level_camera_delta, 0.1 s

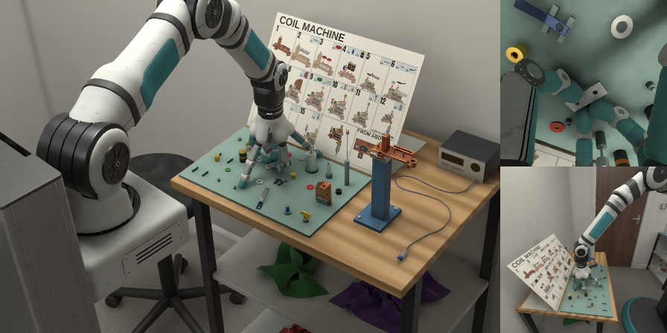R -18 1162 1587, 0 100 0, -50 0 87, 14, tips 0 -16 132, 107 -35 135, 8 13 132, -8 13 132, -107 -35 135. Base. Camera 1162, -4 59 81, 100 6 0

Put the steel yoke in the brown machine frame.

R499498500501500500486t500506496i494502505m498494497r502494496l507502505 B500500500
